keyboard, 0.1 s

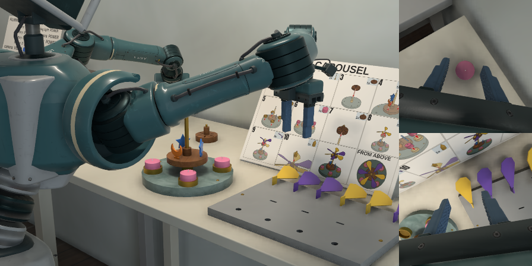R 219 379 1266, 0 100 0, 60 0 -80, 54. L -96 457 1845, -3 83 56, 100 2 4, 54. Base. Camera 496, 0 29 96, 100 1 0

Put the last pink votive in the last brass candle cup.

-
